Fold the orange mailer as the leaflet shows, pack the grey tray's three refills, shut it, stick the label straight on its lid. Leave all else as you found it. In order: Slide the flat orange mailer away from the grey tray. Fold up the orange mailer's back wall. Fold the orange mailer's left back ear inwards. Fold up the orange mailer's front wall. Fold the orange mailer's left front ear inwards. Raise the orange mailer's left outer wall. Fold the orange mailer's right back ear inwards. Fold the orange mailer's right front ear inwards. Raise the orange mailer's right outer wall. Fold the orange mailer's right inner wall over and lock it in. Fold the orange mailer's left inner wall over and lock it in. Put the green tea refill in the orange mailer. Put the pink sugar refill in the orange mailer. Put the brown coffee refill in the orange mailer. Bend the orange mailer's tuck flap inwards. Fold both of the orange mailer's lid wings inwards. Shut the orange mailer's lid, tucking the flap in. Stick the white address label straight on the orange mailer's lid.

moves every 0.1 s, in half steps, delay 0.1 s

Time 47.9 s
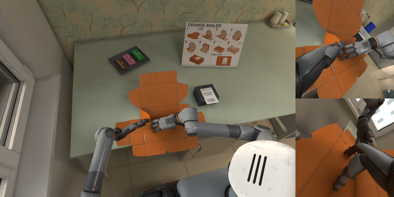C557 R522734349492597522401495487096t516486621i529601625m506607624r482606621e636698324 L500722333588534468476473407028t558397574i533358597m506347602r478355597e446696236

L521506518506488500500
Rt501505501 Lt500499500m500500499
Rt501504501
Rt501502500 L497502503
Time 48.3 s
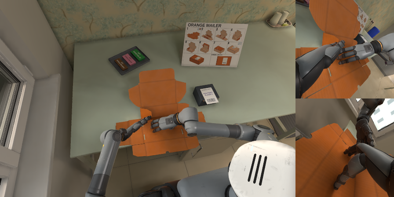C557 R522734349492597522401495487096t517487621i529602625m506607624r482606621e636698324 L503723335590535475483476405028t558397574i533357596m506347602r478355597e447697234

Rt500498499 L469500495m500501500
Rt500495498 L431498485499500501500t501500500m500499500
Rt500494498 L406496479m500499499
L405496477m500499500
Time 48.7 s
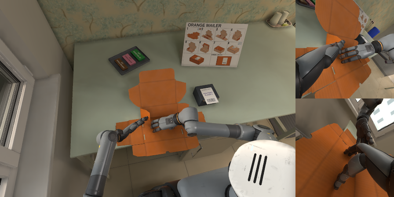C557 R522734349492597522401495487096t517486620i529601625m506607624r482606621e636698324 L494723333590536475483475405028t559397574i533357597m506347601r478355597e446695231

R506514503t500499500 L433498485500502500500t501500500
Rt500502502 Lt499500500
Rt500503503 L497500503
Rt500503502
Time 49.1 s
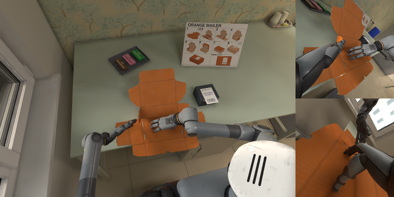C557 R522734349492597522401494487096t517484620i529601625m506607624r482606621e636698324 L483722330590536475483476405029t561398573i533357597m506347601r478355597e445694230

Rt500504502i499490502 Lt495498501
Rt501505502 L499502499503500500500t498499501
Rt501506502 L489504486514504503500e504498482
L477506469527506504500t501500500e512500467
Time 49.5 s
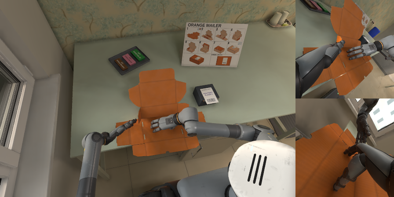C557 R522734349492597522401495487096t516485621i529601625m506607624r482606621e636698324 L482722329590537475482477404028t558397574i533357597m506347601r478355597e446693229

Rt501506502 L471508461534508505500
R504514504497502494500 L473510459535508507500
R504514504494500494500t501506502 L475512459535508507500t501500500
R504514504494500494500 L478516459534508505500t499500500
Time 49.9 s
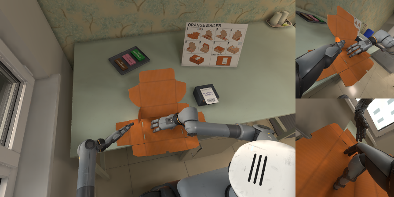C557 R522734349493598520401495487096t516486621i529602625m506607624r482606621e635697325 L477724321586547481478501402028t559397574i533357597m506347601r478355597e451695220

R504514504496502493500 L483518461534508505500t499500500
R504514504496502493500t501506502i499489502 L487520459534510505500t499500500
R504514504494500494500 L490522459534510505500
R504514504494500494500 L491524461534508505500t498499500
